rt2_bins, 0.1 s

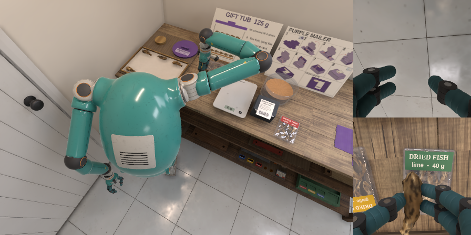R 368 -330 870, 3 -7 -100, -87 48 -6, 14, tips 0 -15 145, 12 17 146, -12 16 147. L -250 251 340, -30 -11 -95, 77 -61 -17, 39, tips 0 29 146, 12 -28 146, -12 -28 146. Base. Camera -454 -212 1678, 51 4 -86, 4 -100 -3

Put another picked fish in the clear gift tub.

0 126 105 130 127 127 121 254 128 128 128 128 128 128 128 128 128 128 128 128 128 128 128 174 128 128 128 128 128 128 128 128 128 128 128 128
